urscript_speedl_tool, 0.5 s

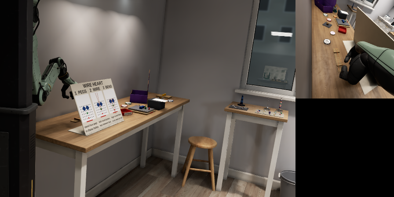R -460 435 1859, -19 97 16, 91 11 40, 4, tips 22 39 128, 24 73 130, 8 52 90, -13 48 80. Base. Camera 581, 2 20 98, 100 -9 0

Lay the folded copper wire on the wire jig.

speedl(in_tool([-0.010, 0.023, 0.062, 0.05, 0.15, 0.69]), a=5)
rq_move(244)
set_thumb([0.000, 0.000, 0.000])
set_index([0.000, 0.000, 0.000])
set_middle([0.000, 0.000, 0.000])
set_ring([0.000, 0.000, 0.000])
set_base([0.000, 0.000, 0.000])
